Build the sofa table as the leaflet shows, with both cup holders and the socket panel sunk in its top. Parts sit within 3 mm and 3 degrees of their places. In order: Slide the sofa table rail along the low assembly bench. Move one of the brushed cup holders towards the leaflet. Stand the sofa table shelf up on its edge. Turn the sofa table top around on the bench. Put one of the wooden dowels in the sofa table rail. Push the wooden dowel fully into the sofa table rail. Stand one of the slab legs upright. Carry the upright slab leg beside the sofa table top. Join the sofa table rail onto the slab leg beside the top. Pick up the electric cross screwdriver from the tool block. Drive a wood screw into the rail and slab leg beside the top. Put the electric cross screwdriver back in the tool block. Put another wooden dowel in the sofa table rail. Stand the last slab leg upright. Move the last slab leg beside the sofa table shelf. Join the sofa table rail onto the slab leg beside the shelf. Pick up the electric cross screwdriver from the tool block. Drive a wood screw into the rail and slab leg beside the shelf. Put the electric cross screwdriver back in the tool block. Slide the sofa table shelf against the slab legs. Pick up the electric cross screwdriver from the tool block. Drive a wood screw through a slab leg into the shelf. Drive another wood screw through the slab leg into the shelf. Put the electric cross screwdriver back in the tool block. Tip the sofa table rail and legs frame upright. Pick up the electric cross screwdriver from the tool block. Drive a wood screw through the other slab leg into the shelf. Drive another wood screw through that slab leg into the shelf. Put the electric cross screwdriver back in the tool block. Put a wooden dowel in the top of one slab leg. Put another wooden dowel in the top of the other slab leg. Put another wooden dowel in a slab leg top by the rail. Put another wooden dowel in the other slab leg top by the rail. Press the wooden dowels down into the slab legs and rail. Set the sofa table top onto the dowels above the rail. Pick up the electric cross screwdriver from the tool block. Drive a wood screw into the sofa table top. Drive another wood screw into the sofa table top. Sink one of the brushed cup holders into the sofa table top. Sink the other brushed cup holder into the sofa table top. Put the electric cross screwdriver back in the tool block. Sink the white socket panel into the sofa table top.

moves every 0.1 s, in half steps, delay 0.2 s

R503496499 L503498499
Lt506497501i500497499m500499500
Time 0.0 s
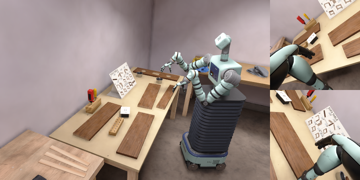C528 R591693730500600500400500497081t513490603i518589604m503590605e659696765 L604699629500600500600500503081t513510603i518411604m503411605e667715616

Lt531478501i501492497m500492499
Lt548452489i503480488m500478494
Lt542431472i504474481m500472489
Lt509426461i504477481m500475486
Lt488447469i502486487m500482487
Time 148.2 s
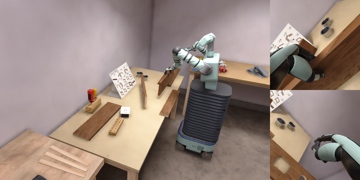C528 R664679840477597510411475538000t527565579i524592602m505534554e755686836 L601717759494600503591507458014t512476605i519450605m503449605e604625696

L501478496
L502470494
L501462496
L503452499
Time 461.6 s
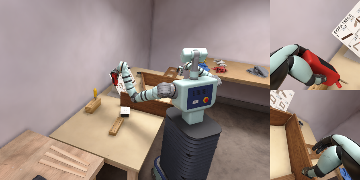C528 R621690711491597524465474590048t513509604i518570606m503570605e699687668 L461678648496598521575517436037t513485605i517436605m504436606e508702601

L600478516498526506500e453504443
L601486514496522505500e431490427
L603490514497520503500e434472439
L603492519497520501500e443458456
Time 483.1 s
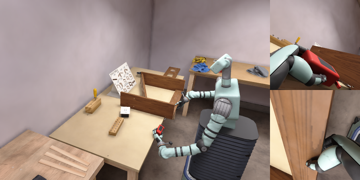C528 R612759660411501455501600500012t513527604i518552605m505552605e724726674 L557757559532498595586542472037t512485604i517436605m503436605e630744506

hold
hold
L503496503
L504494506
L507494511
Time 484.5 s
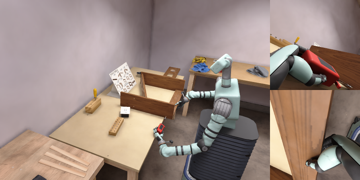C528 R612759660411501455501600500012t514527604i518551605m507552605e724726674 L559756562531498595587542473037t512485604i517436605m503436605e632745508

L505496504
L504498506
L504498506
L504496506
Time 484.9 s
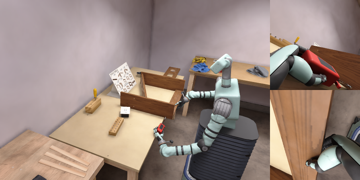C528 R612759660411501455501600500012t514527604i518551605m506552605e724726674 L559756563531497595587542473037t512485604i517436605m503436605e633745508

L504494506
L504496506
hold
hold
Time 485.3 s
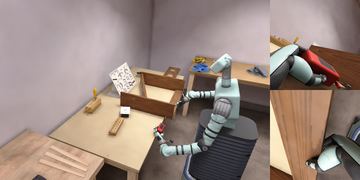C528 R612759660411501455501600500012t514527604i518551605m506552605e724726674 L560757564531497595587542473037t512485604i517436605m503436605e633745509

hold
L504494501
L504494506
L506496508
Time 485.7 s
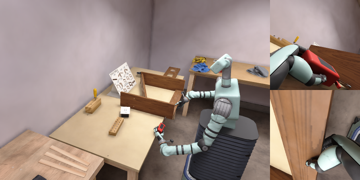C528 R612759660411501455501600500012t514527604i518551605m506552605e724726674 L560757565531497595587542473037t512485604i517436605m503436605e633745509

L507496511
L507496511
L506496508
hold
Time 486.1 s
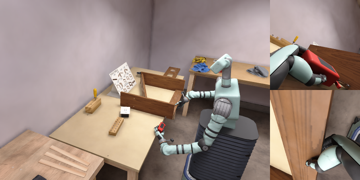C528 R612759660411501455501600500012t514527604i518551605m506552605e724726674 L561757567531497595587542473037t512485604i517436605m503436605e634746510

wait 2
L502496501
R501496496 L503498503
L504498506
R499498496 L504496508
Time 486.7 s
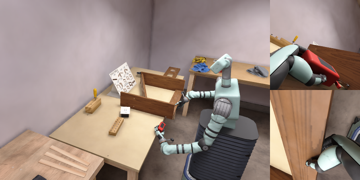C528 R612759660411501455501600500012t514527604i518551605m506552605e724726674 L561757568531497595587542473037t512485604i517436605m503436605e635746511

R500498494 L506496508
L507496511
R498496493 L508498515
L509498518
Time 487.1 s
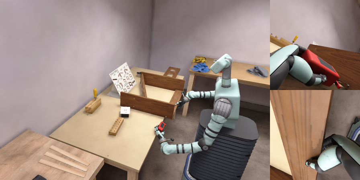C528 R612759660411501455501600500012t515527604i518551605m506552605e724726674 L562757569531497595587542474037t513485604i517436605m503436605e635746512

L509496518t501472491
R497498491 L509496518t501472492i500513498m501511498
hold
Rt506540475i498474486
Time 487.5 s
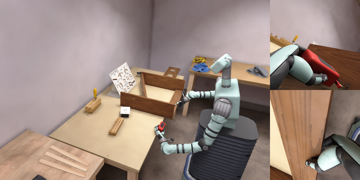C528 R612759660411501455501600500012t515527604i518551605m506552605e724726674 L562757569530497595587541474036t515485604i517435605m503437605e636746512

hold
L509496518
hold
hold
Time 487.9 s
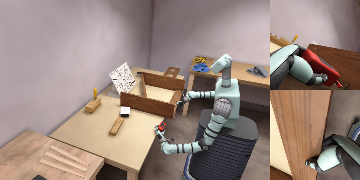C528 R612759660411501455501600500012t515527604i518551605m506552605e724726674 L562757570531497595587541473036t516485604i517436605m503437605e636746512

hold
hold
L508496515
hold
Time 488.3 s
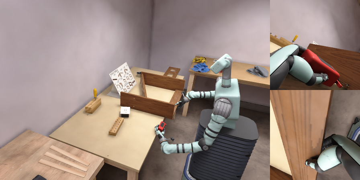C528 R612759660411501455501600500012t515527604i518551605m506551605e724726674 L562757570531497595587541473036t517485604i517436605m503438605e636746512

L508496515
hold
L508498515
hold
